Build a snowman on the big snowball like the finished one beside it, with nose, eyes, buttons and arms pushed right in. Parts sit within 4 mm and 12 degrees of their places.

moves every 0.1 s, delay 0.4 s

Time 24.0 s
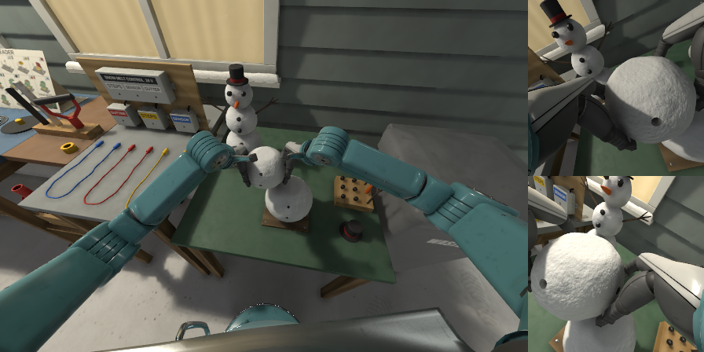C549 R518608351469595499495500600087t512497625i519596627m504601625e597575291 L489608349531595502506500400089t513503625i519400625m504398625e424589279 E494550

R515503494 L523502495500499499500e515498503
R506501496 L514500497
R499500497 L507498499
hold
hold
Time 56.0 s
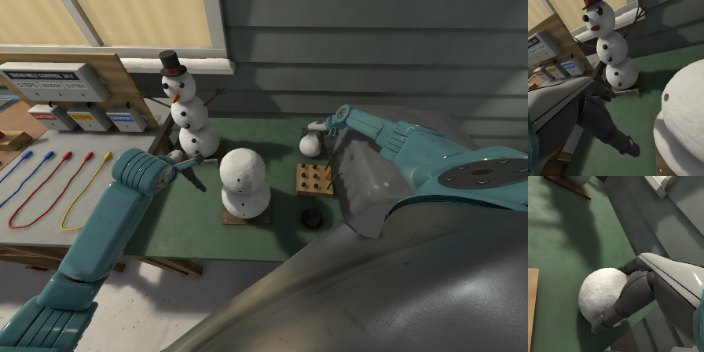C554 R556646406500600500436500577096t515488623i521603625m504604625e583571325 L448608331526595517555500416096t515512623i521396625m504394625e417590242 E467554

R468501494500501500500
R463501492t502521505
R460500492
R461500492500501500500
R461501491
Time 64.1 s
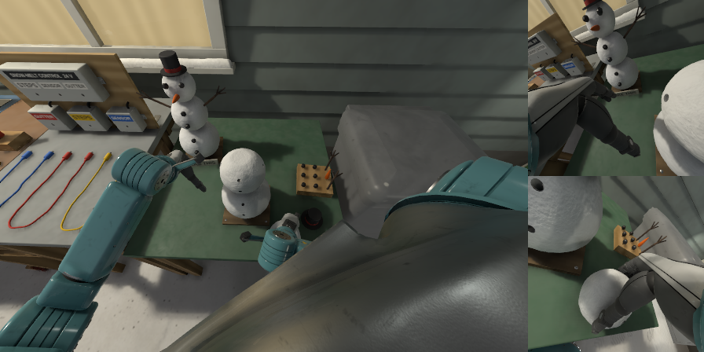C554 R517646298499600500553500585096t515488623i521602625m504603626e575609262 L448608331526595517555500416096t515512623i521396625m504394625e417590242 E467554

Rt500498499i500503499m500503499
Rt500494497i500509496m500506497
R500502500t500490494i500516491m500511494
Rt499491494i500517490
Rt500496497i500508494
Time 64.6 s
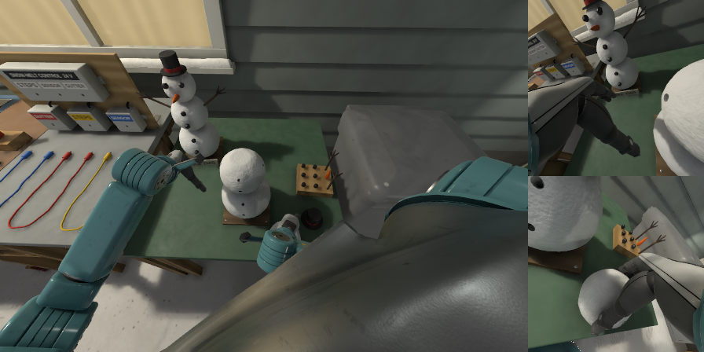C554 R517646297500600500553500585096t515484622i521603625m504605625e574609261 L448608331526595517555500416096t515512623i521396625m504394625e417590242 E467554

Ri500500499
Rt501502501
hold
Rt500501500
hold
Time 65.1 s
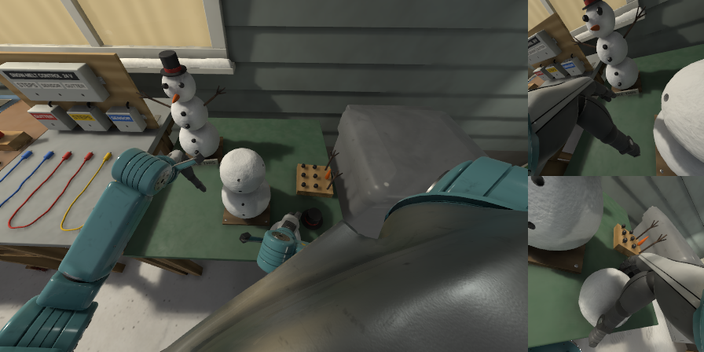C554 R517646297500600500553500585096t515475617i521619616m504616619e574609261 L448608331526595517555500416096t515512623i521396625m504394625e417590242 E467554

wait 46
R507500492e508496488 L496501492500498499500
R514499485e514493478 L491502483500495499500
R511495490499498502500e512494481 L487503473501491498500
R501490503498496503500e504498491 L484504467501489497500
R488485521498494503500e487504497 L481505464500489497500
R477482534498491503500e474509507 L481505464500489498500
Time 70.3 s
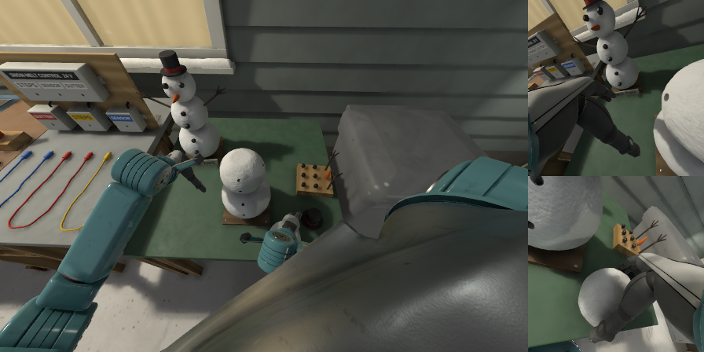C554 R518646296500600500553500585096t515477617i521616618m504616619e575608259 L447608330527595517555499417096t515512623i521396625m504394625e416591241 E467554

R475480542499487502500 L485505469500490498500
R479479547500485500500 L489503477500493499500
R487477549500484499500e481506532 L494501488500496500500
R493476548501484499500e487502531 L497501495
R498477547502483500500
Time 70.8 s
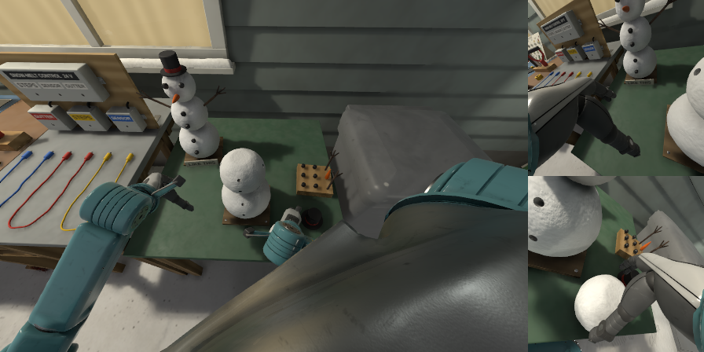C554 R516641301496600496545505589096t515477617i521616618m504616619e573609256 L439610313527593523570498428096t515512623i521396625m504394625e411597226 E467554

R503478547504483501500
R506480545505483502500
R508483541507483503500
R510486538508484504500
R511488535509485504500
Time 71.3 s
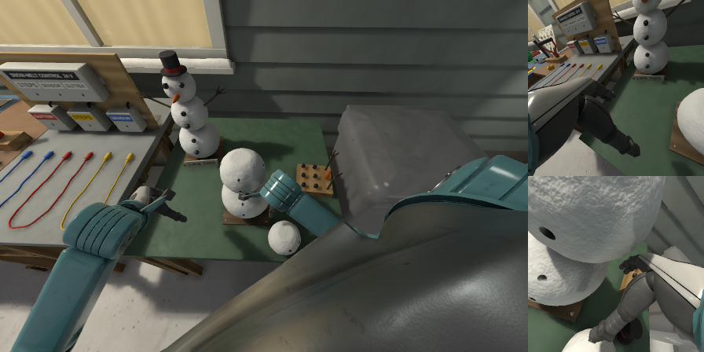C554 R509629327498600496517505598096t515477617i521616618m504616619e565611274 L435611306526593526575498434096t515512623i521396625m504394625e410598219 E467554

R512490532511486504500
R513491530512486505500
R513493527513487505500
R513494525514489504500
R514495522515490504500
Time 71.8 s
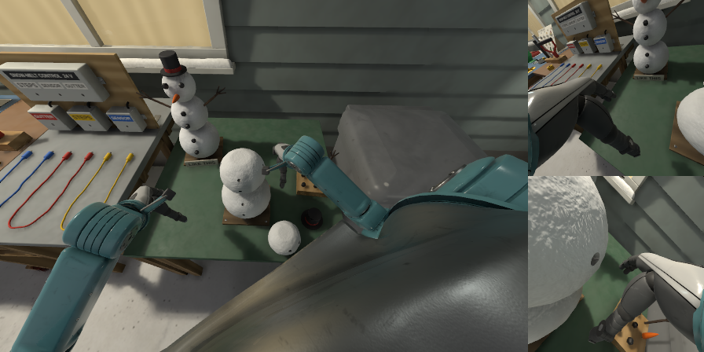C554 R513620349492599507487493599096t515477617i521616618m504616619e577605286 L435611306526593526575497434096t515512623i521396625m504394625e410598220 E467554

R515495520515490504500
R515495518515490504500
R516495516515490504500
R515495513514492503500
R513495510512493503500
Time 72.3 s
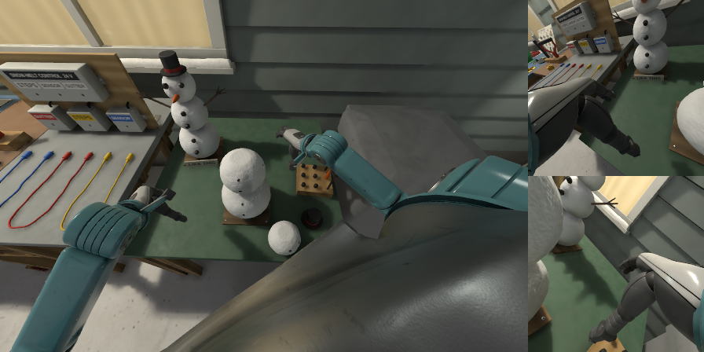C554 R520616364482594527467468589096t515477617i521616618m504616619e592597285 L435611307526593526575497434096t515512623i521396625m504394625e410598219 E467554

R508497506508496502500
hold
R500500501501500500500
hold
hold
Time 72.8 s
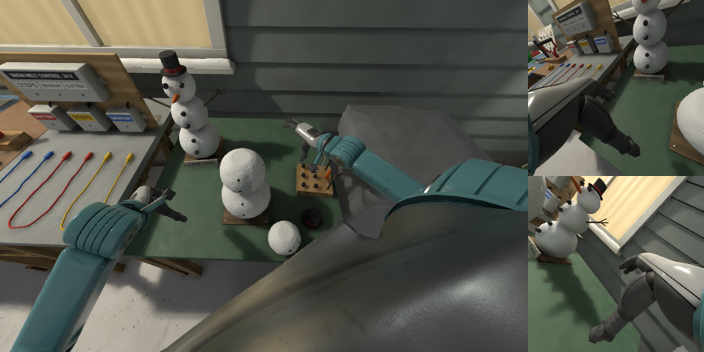C554 R527613372470584546456445571096t515477617i521616618m504616619e603589281 L435611307526593526575497434096t515512623i521396625m504394625e410598220 E467554

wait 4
R500498500 L500498500e504501499
R500492500e500493499 L500491500e517503497
R500483500e499487498 L500483499e529500496
R501477499e498484497 L501477499e534495496
R500476499e498482497 L501476500e533491498
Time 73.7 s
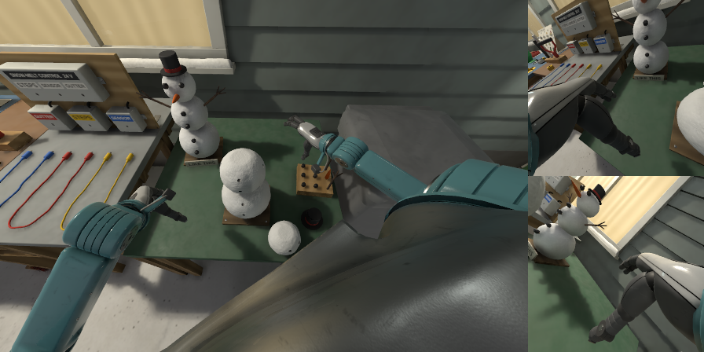C554 R528613373469582548455443569096t515477617i521616618m504616619e604589281 L435611307526593526575497434096t515512623i521396625m504394625e410598220 E467554

R500480500e497483498 L500480500e532489498
R500487501e497487497 L500487500e530491496
Re497494498 Le526498498
hold
L500501501
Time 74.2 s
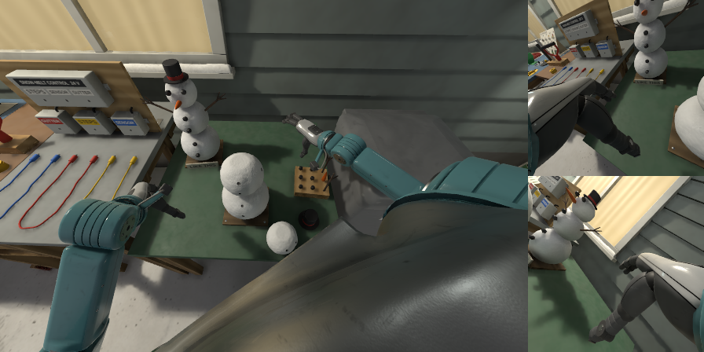C554 R527611375469582548456443569096t515477617i521616618m504616619e601590283 L434609309526593526575497434096t515512623i521396625m504394625e422604221 E467554

hold
L500499500
hold
R500500500 B498499499
B489495495
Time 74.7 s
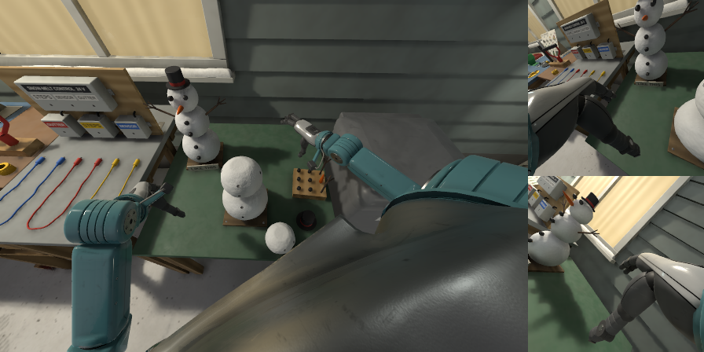C554 R526613377469582548455443569096t515477617i521616618m504616619e600592283 L433611310526593525575497434096t515512623i521396625m504394625e431607221 E467554

B475488490
B462481485
B454477482
B452476480
B456478482
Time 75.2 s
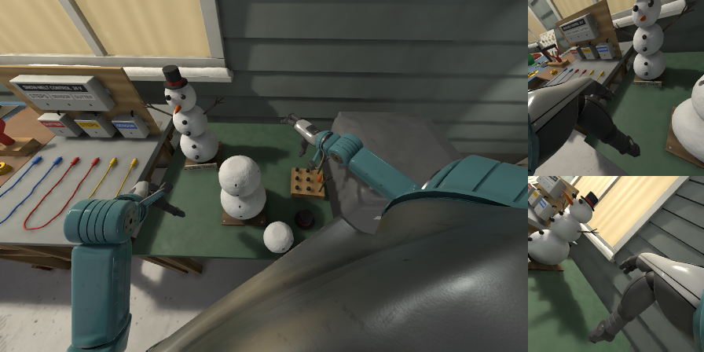C554 R526613376469582548455443569096t515477617i521616618m504616619e599591284 L433611310526593525575497434096t515512623i521396625m504394625e431607221 E467554

R499500500 B465483486
B478489491
hold
hold
hold
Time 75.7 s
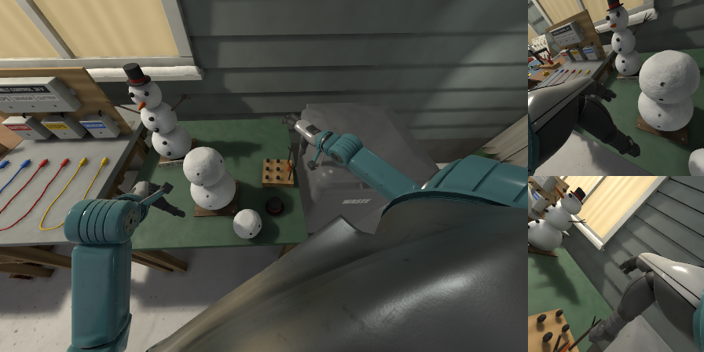C554 R526613377469582548456443569096t515477617i521616618m504616619e597592285 L433611310526593526575498434096t515512623i521396625m504394625e429607222 E467554

hold
hold
hold
hold
hold
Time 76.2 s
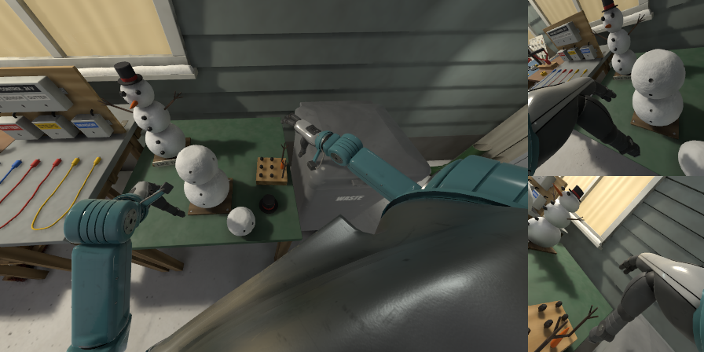C554 R526613376469582548455443569096t515477617i521616618m504616619e600592283 L433611310526593526575497434096t515512623i521396625m504394625e432607221 E467554

hold
hold
hold
hold
hold
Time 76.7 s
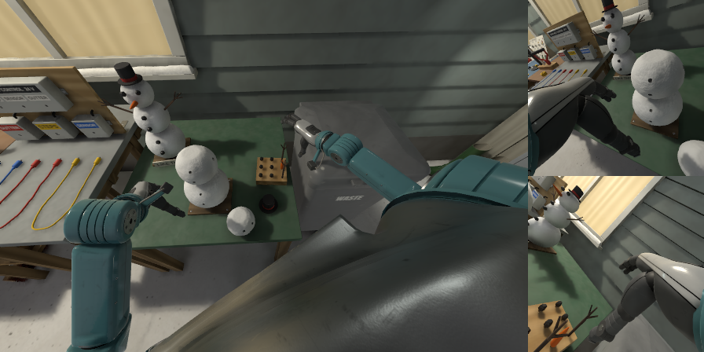C554 R526613377469582548455443569096t515477617i521616618m504616619e600592283 L433611310526593526575497434096t515512623i521396625m504394625e431607221 E467554

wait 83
L506501502502503505500e493499497
L512501504504505509500e485497495
L516502505506507512500e482496495
L517502505507508514500e484496497
L518502505507508515500e491498498
L519501505506508515500
L519501505506508515500
L519501506506508515500
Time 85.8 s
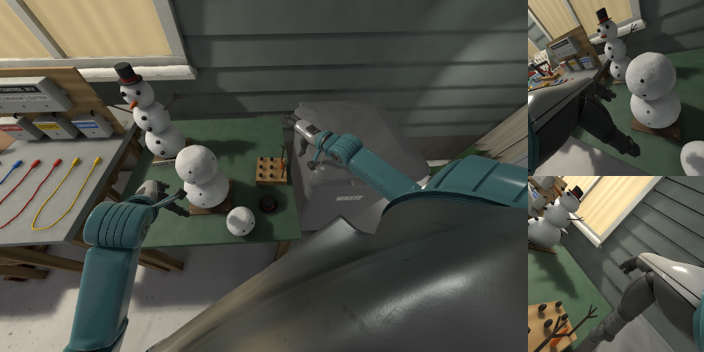C554 R526613377469582548455443569096t515477617i521616618m504616619e600592283 L437611312517594529570509429096t515512623i521396625m504394625e426606220 E467554

L519501506506508516500
L519500506505508516500
L519501507505508516500
L519502509505507516500
L518503510504507516500
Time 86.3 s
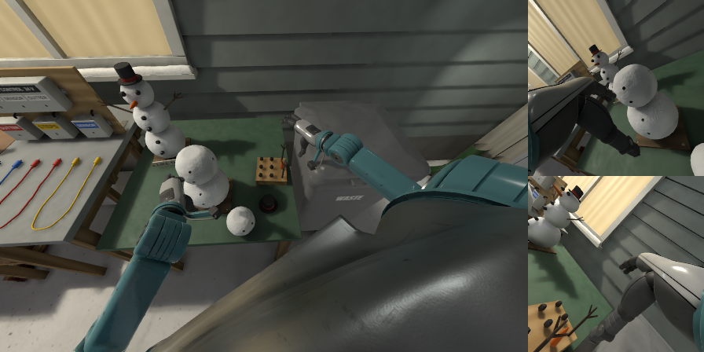C554 R526613377469582548455443569096t515477617i521616618m504616619e600592283 L446612315495592539553535423096t515512623i521396625m504394625e425606220 E467554

L517503511503507516500e501496512
L516504512503508516500
L515505514502507517500
L514507515501507517500
L512507516501507516500
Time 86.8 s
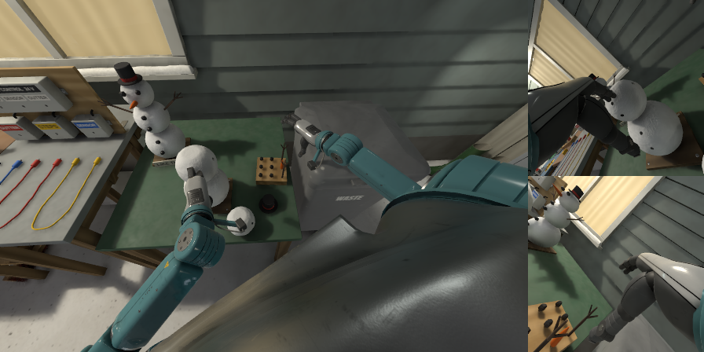C554 R526613377469582548455443569096t515477617i521616618m504616619e600592283 L455612319474583549528555421096t515512623i521396625m504394625e428606223 E467554

L511507518501507516500
L510507519501507517500
L508509519500508517500
L507509519499508517500
L505508519499507516500e500490517
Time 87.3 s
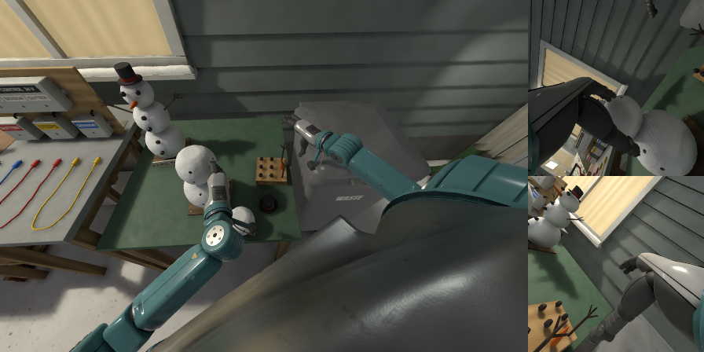C554 R526613377469582548455443569096t515477617i521616618m504616619e600592283 L462615327457571556499562421096t515512623i521396625m504394625e429604230 E467554

L504507519499507516500
L502507518499507517500
L500507517499507516500
L495504517499505511500
L490503515499503507500
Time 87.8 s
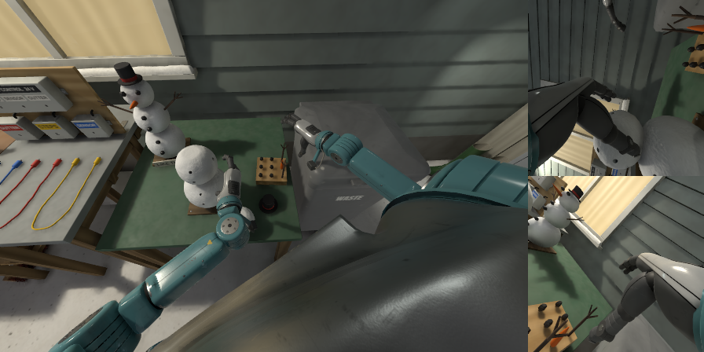C554 R526613377469582548455443569096t515477617i521616618m504616619e600592283 L466618338445555563470557423096t515512623i521396625m504394625e431600239 E467554

L492501510
L496500504
L498499502
L498500502
L499500502
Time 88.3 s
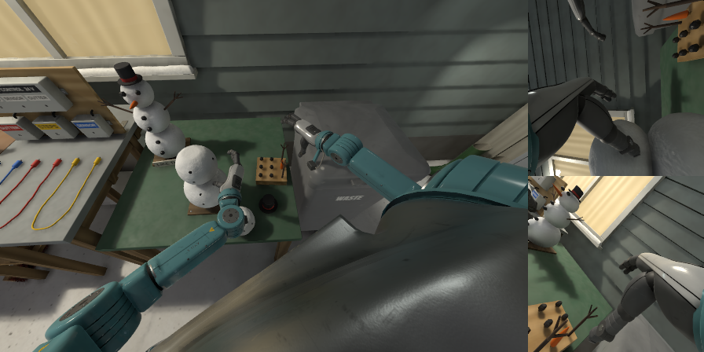C554 R526613377469582548455443569096t515477617i521616618m504616619e600592283 L465621346440543567451546426096t515512623i521396625m504394625e431595245 E467554

L500500502
L500500502
L499500501
hold
hold
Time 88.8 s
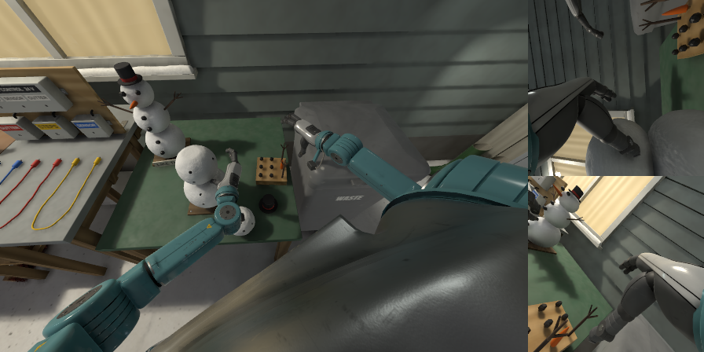C554 R526613377469582548455443569096t515477617i521616618m504616619e600592283 L463621349440542568449545427096t515512623i521396625m504394625e431594246 E467554

hold
hold
hold
hold
hold
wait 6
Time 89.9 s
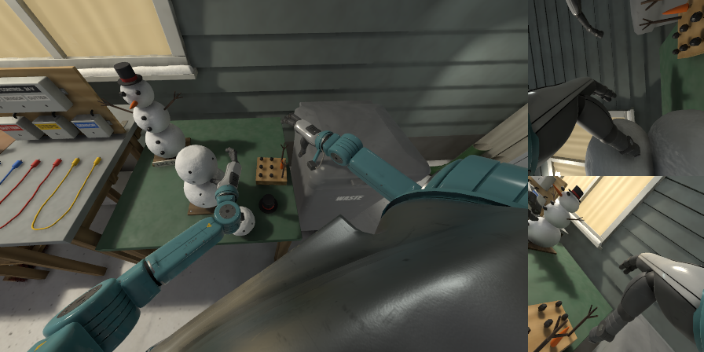C554 R526613377469582548455443569096t515477617i521616618m504616619e600592283 L463621349440542568449545427096t515512623i521396625m504394625e431594246 E467554

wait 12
L500500501
hold
hold
hold
hold
hold
hold
hold
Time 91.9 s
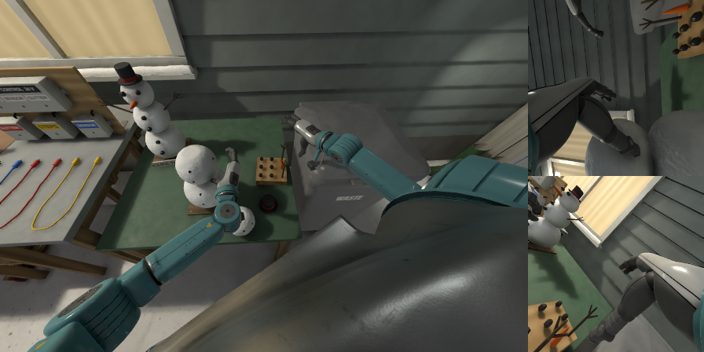C554 R526613377469582548455443569096t515477617i521616618m504616619e600592283 L463621349440542568449545427096t515512623i521396625m504394625e431594246 E467554

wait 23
L500500501
hold
hold
hold
hold
hold
hold
hold
hold
hold
hold
hold
hold
hold
hold
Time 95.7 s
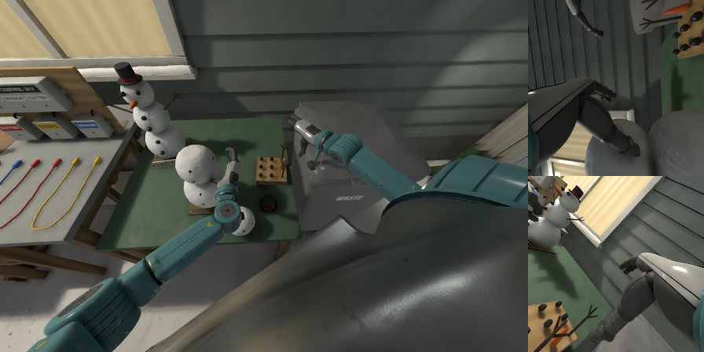C554 R526613377469582548455443569096t515477617i521616618m504616619e600592283 L463621350440542568449545427096t515512623i521396625m504394625e431594246 E467554

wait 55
R490499499497500500500t500503502i500498502m500497502 L508500492
R479497497494500500500t500507505i500493505m500493505 L517500484
R467496495491500501500t500508505i500492505m500495503 L520499477499499497500e504507492
R458495494488500501500t500505501i500497501m500499500 L518498472498498494500e502508489
R452493492486500501500t500504502i500496502m500498501 L511496466497496490500e498512482
R450492490486500500500t500505502i500497501m500499500 L503494461496494486500e494514476
R449492488486501500500t500512504i500492503m500496501 L493489461495493483500e489512475
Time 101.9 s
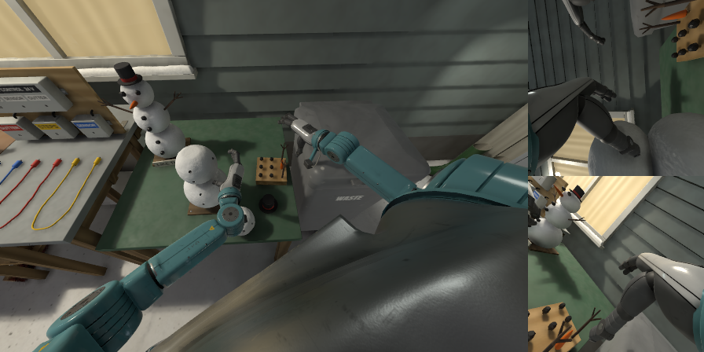C554 R522613376469584545455446571096t515480619i521615619m504614621e597593285 L466621346440542568449545427096t515512623i521396625m504394625e432596245 E467554

R450492488486502500500t500519504i500488503m500494501 L486487465495492483500e487508476
R450492486486502500500t500499500i500500501m500497503 L479484474495492483500e485504481
R451493485486502499500i500503500m500498502 L474482482495492483500
R450494484486503499500t500489497m500500501 L470480491495492484500
R451495484487504499500i500501500 L467479499495493484500
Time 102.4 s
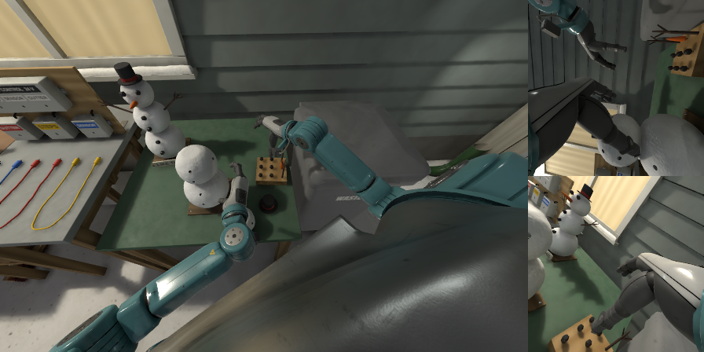C554 R497609371468592524457464583096t515489623i521606624m504610623e577599299 L470618328445558560465550420096t515512623i521396625m504394625e430601235 E467554

R453498484487505499500 L465479508495493483500
R458503484488505499500e458491506 L465479514494493483500
R471511489491504499500e479493506 L466481518494494483500
R485517495495503500500e494498502 L467482521494495483500
R495514498 L469486524493496483500
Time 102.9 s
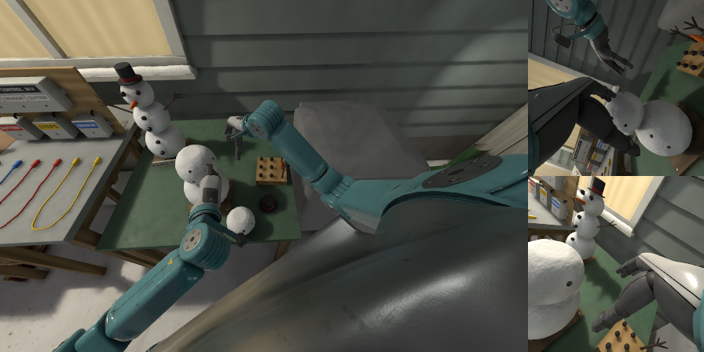C554 R470606362470595501461487591096t515489623i521605624m504606625e549600307 L457609319459578547492548413096t515512623i521396625m504394625e421602228 E467554

R498507499 L471490525493496483500e490483519
R500502500500500500500 L473495524493496483500e489481518
L475500524492497484500e486478517
L478504523492497484500e489480516
L481508521492497483500
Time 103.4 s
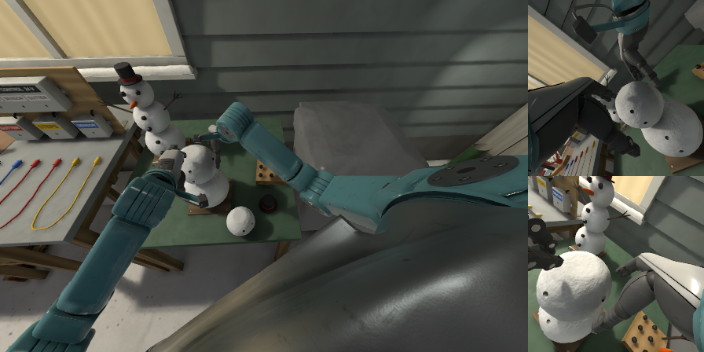C554 R457611356471595490467500595096t515488623i521604625m504606625e538598309 L440600328483593534515536408096t515512623i521396625m504394625e415595234 E467554

L485514518492498483500
R500500500 L488518516492498484500
L492522511494498488500
L495524507496499493500
L498517503499500497500
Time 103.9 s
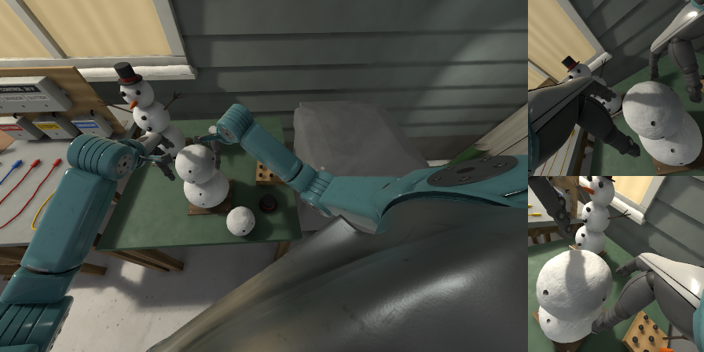C554 R457612356471595490467500595096t515488623i521604625m504606625e538598309 L429601339508598520528517406096t515512623i521396625m504394625e410585243 E467554

L499507501500500499500
hold
L500501500
hold
hold
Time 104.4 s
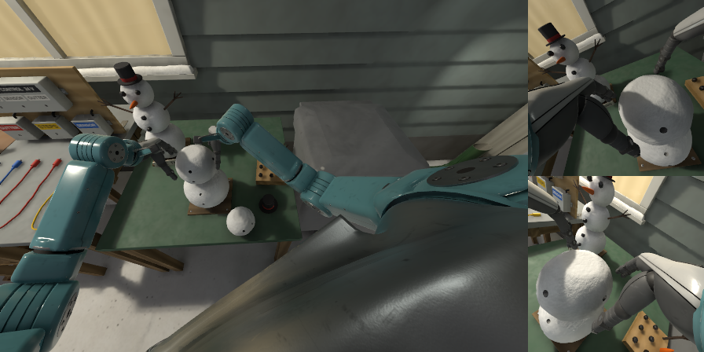C554 R457612356471595490467500595096t515488623i521604625m504606625e538598308 L425611345529595510532500405096t515512623i521396625m504394625e412584247 E467554

hold
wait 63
R500490500 L500489500
R502480500500499500500t500508502i500497501m500497500 L500478498500499500500t500492502i500502501m500503500
R512480497499495501500t500509502i500495501m500495500 L500474490500494500500i500504501m500505500
R524490493497490501500t500508501m500495500 L501479481499489499500t500492501e490501490
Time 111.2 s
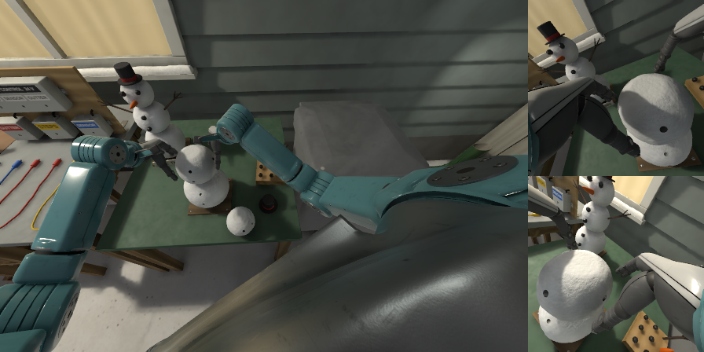C554 R457612356471595490467500595096t515488623i521604625m504606625e538598309 L425612345529595510532500405096t515512623i521396625m504394625e412584247 E467554

R533507489496487502500m500495500 L503491471499485499500i500504500m500505500e491509482
R534522485496486502500m500495500 L506503466499483500500i500503500m500505500
R531533481497486502500m500496500 L512515462500483500500i500503499m500505500
R527536479497486503500t500503500i500507498m500499500 L517522461500484499500t500496501i500501500m500501500
R522538477497485503500t500509501i500503499m500498500 L523528463500486499500t500501500m500501500
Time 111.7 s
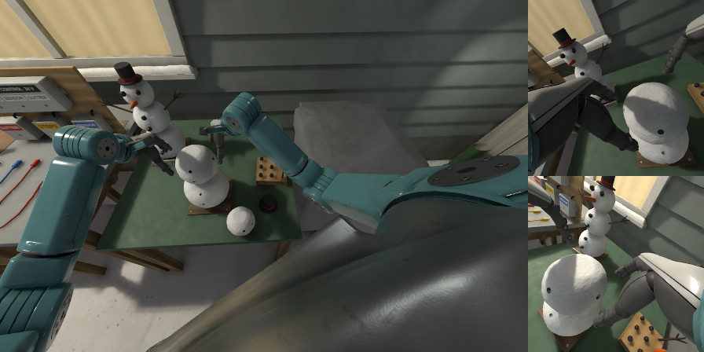C554 R462605355471595486461501592089t515496624i521597627m504602625e542597311 L425603341529595512540499408091t515505625i521400626m504398625e410583245 E467554

R518539475497485503500t500500501i500504498m500499500 L528531468501488499500t500501500
R516540473498485503500t500497500 L533532474502490498500
R514539473498486504500i501504498 L536533478502492498500e523520478
R512538474499487504500i501504498 L538533482502494498500
R510537477499489503500 L538533484503495498500
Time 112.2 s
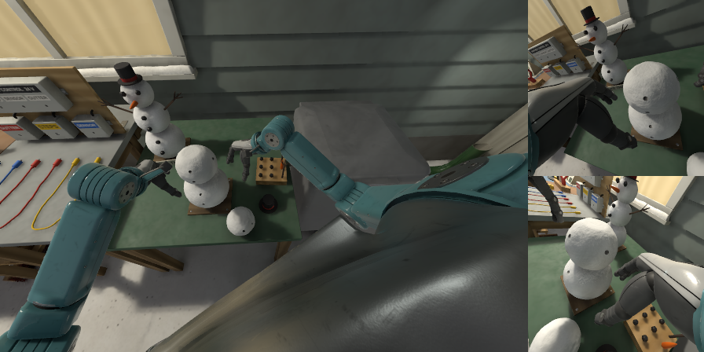C554 R477621344472592473438504578082t515500624i521597627m504597625e563602302 L432610322525595521565499424083t515501625i521403626m504403625e413596231 E467554

R506533484499492502500i500504498 L539533485503494497500
R503526492500496502500t500507501i500505499m500498500 L538533486503494497500
R501516497t501515501i500499500m500495500 L537534488504495497500
R500507499t501522501i500494501m500493500 L533534489504495498500e523507485
Rt501516500 L523531492503496498500e515504490
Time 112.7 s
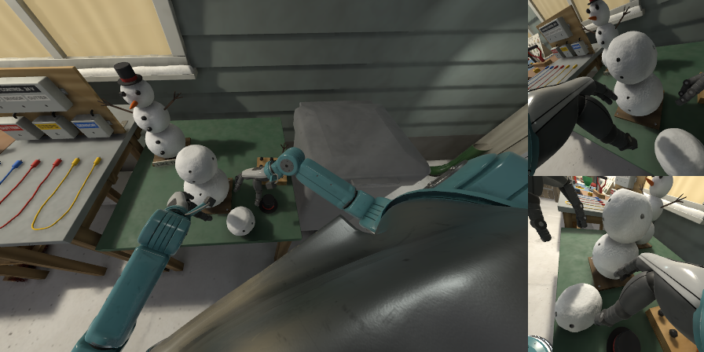C554 R485642330474590464420501560084t515497624i521595627m504596625e575603292 L451627311525593529576500435084t515503624i521403626m504403625e426606219 E467554

Rt499487499i500502498m500504500 L512526496
L504516499
Rm500506500 L501507500
R500500500i500503499 L499502500
L499501500
